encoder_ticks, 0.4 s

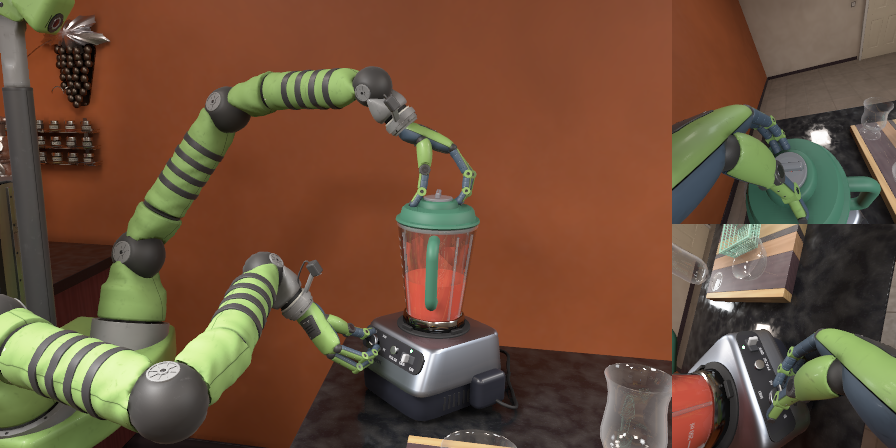R joints 23 85 82 119 47 -94 16, 637 79 125, 65 66 -37, 29 -67 -68, 24, tips 16 21 147, 24 60 144, 6 60 143. L joints -13 27 10 68 -40 54 49, 753 137 399, 12 -24 -96, -96 -29 -4, 73, tips 16 4 144, 23 -83 144, 7 -84 142. Torso joints 508. Camera 819 -1052 619, -21 95 -22, 98 22 0
2315,3016,2977,3400,2583,983,2231,24,16,21,147,24,60,144,6,60,143,1905,2357,2162,2823,1592,2659,2608,73,16,4,144,23,-83,144,7,-84,142,508

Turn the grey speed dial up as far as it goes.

2323,3066,3032,3373,2641,972,2285,9,19,46,146,21,45,138,6,54,141,1907,2360,2159,2839,1592,2654,2614,58,15,0,145,23,-77,143,6,-80,143,511
